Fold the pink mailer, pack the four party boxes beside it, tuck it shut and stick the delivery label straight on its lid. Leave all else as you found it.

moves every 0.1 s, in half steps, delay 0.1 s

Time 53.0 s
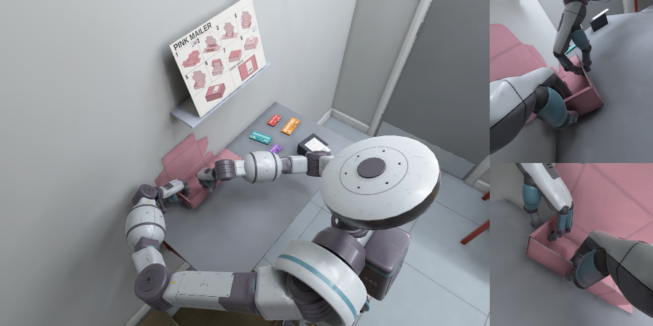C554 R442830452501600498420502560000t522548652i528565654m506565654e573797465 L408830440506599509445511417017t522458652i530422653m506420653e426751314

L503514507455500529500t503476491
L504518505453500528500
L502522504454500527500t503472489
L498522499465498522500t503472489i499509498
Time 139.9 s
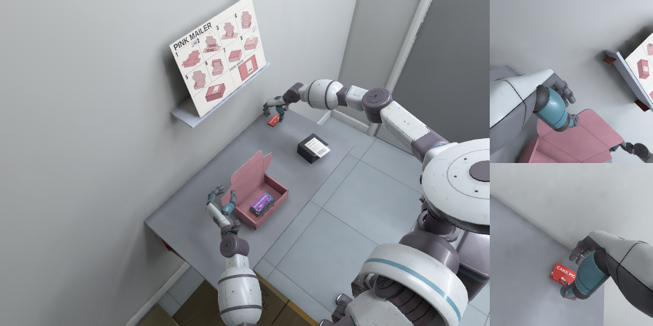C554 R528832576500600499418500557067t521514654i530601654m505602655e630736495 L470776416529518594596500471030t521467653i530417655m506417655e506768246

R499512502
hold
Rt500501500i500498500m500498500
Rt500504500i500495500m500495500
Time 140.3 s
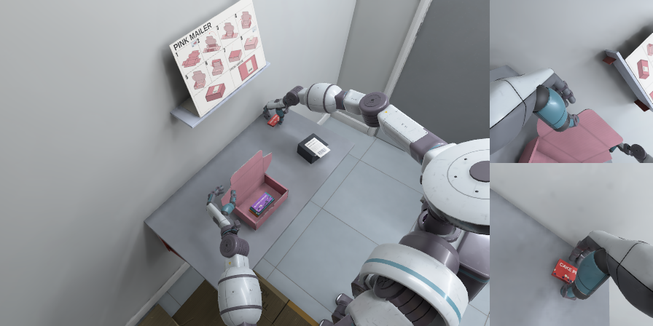C554 R528837576500600500418500557066t521515653i530601654m505601655e628740493 L470776415529518594596500471030t521467653i530417655m506417655e506768246

Rt500505500
Ri500495500m500495500
Ri500495500m500495500
Rm500495500
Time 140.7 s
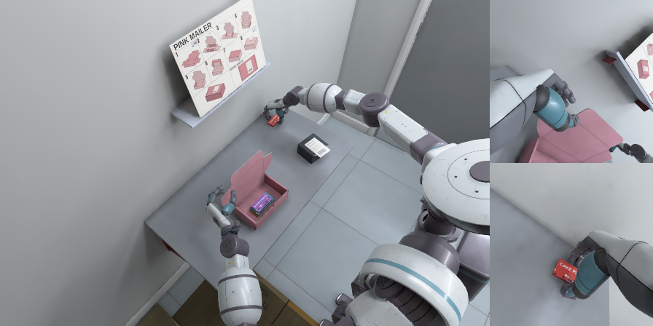C554 R528837576500600500418501557060t521516653i530595654m505597655e628740493 L471777415529518594596500471030t521467653i530417655m506417655e506768246

Rt500505500i500495500m500495500
Ri500496500m500495500
Rt500506500i500496500m500495500
Ri500496500m500495500
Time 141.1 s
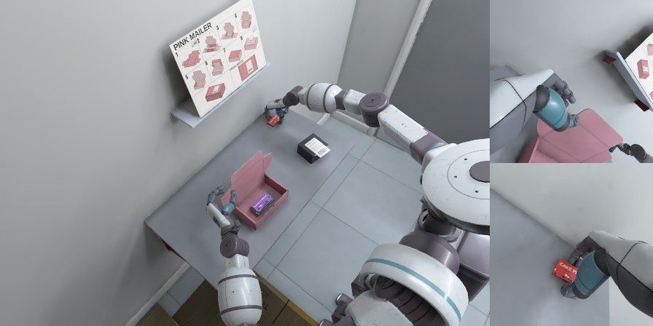C554 R528837576501600500418501557053t521516654i530589654m505590654e628740493 L471776415529518594596500471030t521467653i530417655m506417655e506768246

Rt500507500i500496500m500495500
Ri500496500m500495500
Rt500508499i500496500m500495500
Rt500508499i500496500m500495500
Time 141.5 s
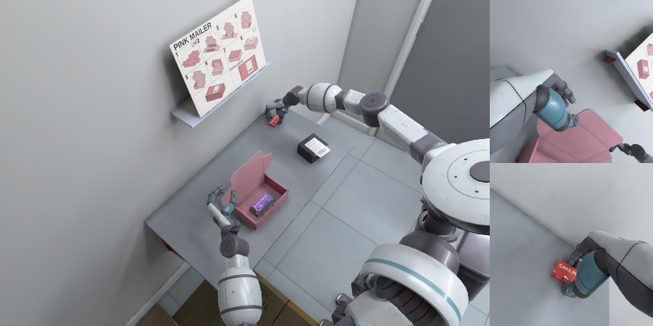C554 R528837576501600499418501557046t521518654i530585654m505585655e628740493 L471776415529518594596500471030t521467653i530417655m506417655e506768246

Rt500503500i500496500m500499500
Rt500506499i500499499m500499499
Rt501512499i500496499m500497499
Rt501517497i500493498m501495498
Rt501518497i500492498
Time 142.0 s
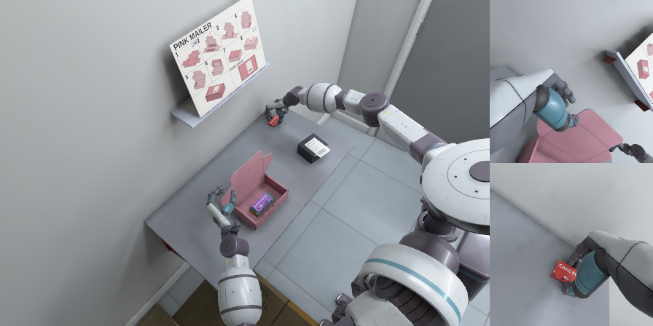C554 R528837576500600500418501557042t521520653i530583654m505582655e628740493 L470776415529518594596500471030t521467653i530417655m506417655e506768246

Ri500491498m500494498
hold
hold
R500452500
R500398497e542420527
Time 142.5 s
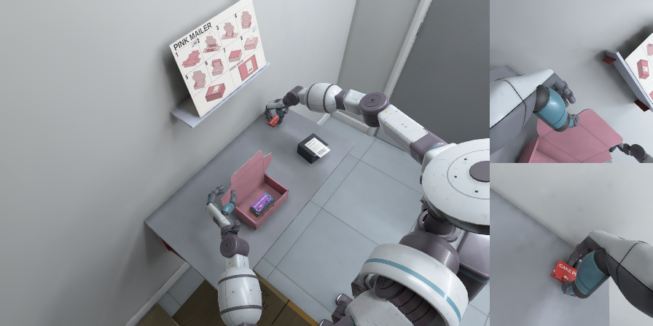C554 R528837576500600500418501557040t521522653i530582654m505582654e628740493 L471776415529518594596500471030t521467653i530417655m506417655e506768246

R502362490e553396530
R511370466e559400524
R521396434e577402522
R527414406498502499500
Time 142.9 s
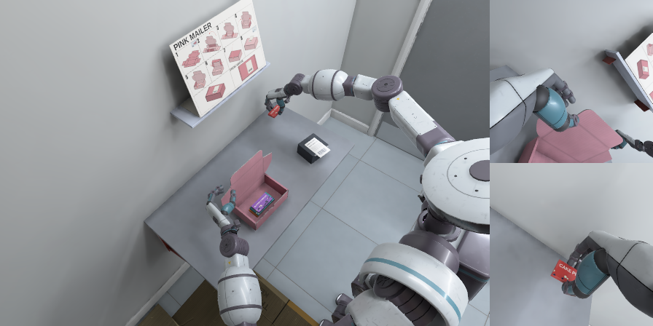C554 R528813573500600501418500557040t521522653i530582654m505582654e639720499 L470776416529518594596500471030t521467653i530417655m506417655e506768246

R533454379497504498500
R536480364
R539498357498502499500e571464503
R539502357498504499500e560476501
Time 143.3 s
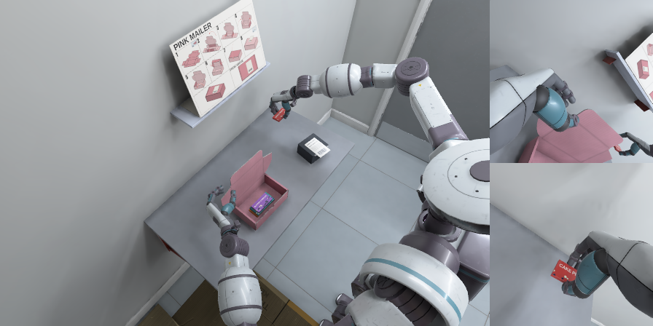C554 R534801549500600501419499559040t521522653i530582654m505582654e657704502 L470776416529517594596500471030t521467653i530417655m506417655e506768246

R539504357496504499500e553490501
R539504357496504499500e544500499
R539508357497504498500e534506500
R537504360e523506499
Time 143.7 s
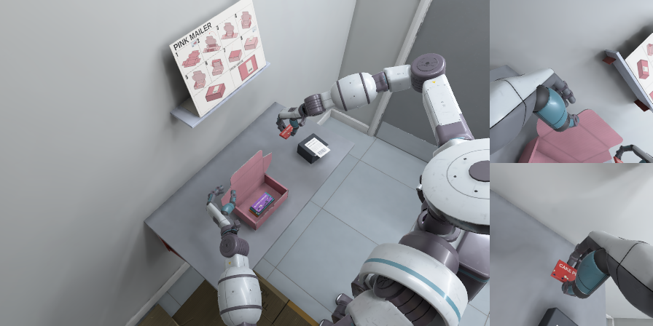C554 R542802519499600501421499562040t521522653i530582654m505582654e670701502 L470777416529518594596500471030t521467653i530417655m506417655e506768246

R531506358497502498500e507506500
R521508358498504499500e484508501
R498510364500504497500e447508502
R470514372e414508501
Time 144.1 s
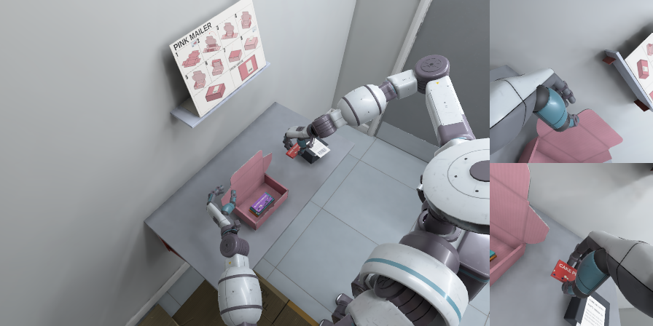C554 R548802488499600500423499564040t521522653i530582654m505582654e672703502 L471776416529518594596501471030t521467653i530417655m506417655e506768246

R441512385498502499500e386506496
R424514400e372508488
R417516410500502497500e367512480
R412512414e370512473
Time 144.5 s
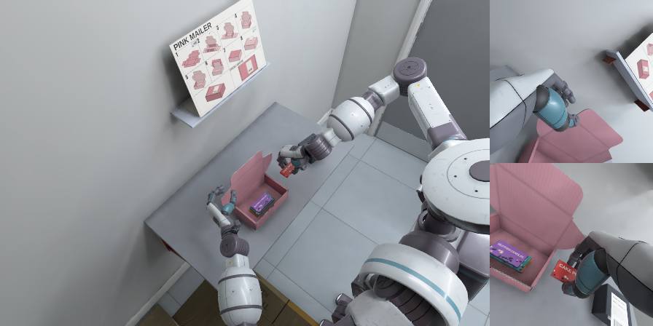C554 R537805464499600500424499565040t521522653i530582654m505582654e649705501 L470777416529518594596500471030t521467653i530417655m506417655e506769246

R410512415498502499500e375514466
R412514416e379518460
R412514416e384520453
R417512423e395518451
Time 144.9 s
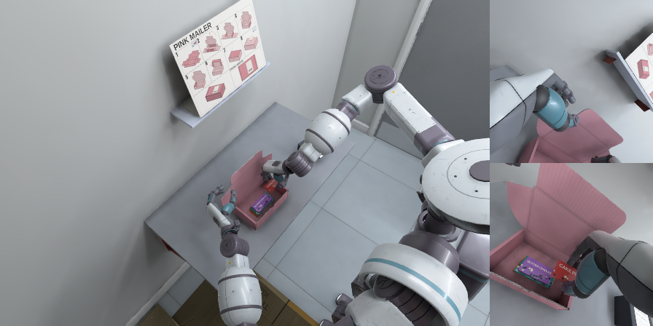C554 R518808446501600500425501566040t521522653i530582654m505582654e622708494 L470777416529518594596500471030t521467653i530417655m506417655e506769246

R448508452e437512468
R483502483500502503500e479506488
hold
R505500503499500502500
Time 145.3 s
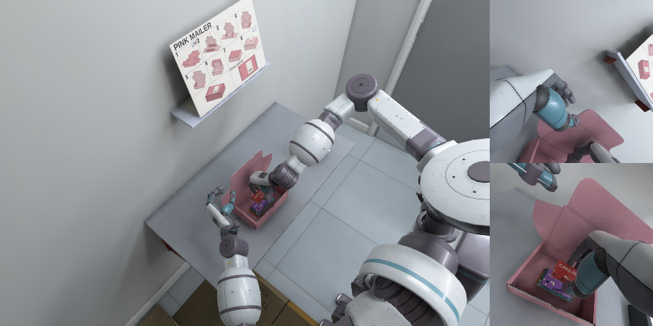C554 R506810435501600500425501567040t521522653i530582654m505582654e607710487 L470777415529517594596500471030t521467653i530417655m506417655e506768246

hold
R500506500
R500532497
R503558495e489536495
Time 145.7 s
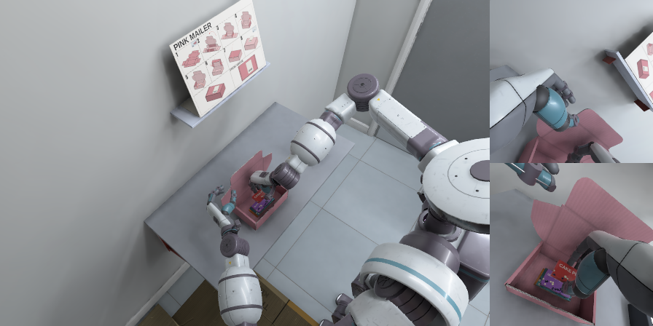C554 R506810435500600500426500567040t521522653i530582654m505582654e607711487 L471776416529518594596500471030t521467653i530417655m506417655e506768246

R502562497e487538494
R500552500e490532493
R499544502e495528494
R500540500500502500500t501512498i499493498m501495498e495526494
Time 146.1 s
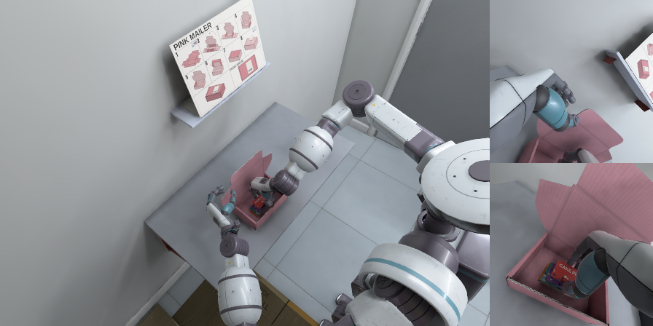C554 R506821434500600500426501567040t521522653i530582654m505582654e605718486 L470776416529518594596500471030t521467653i530417655m506417655e506768246

R501524498t500504500i500498500m500498500
Rt500499500i500501500m500501500
hold
Ri500501500m500501500
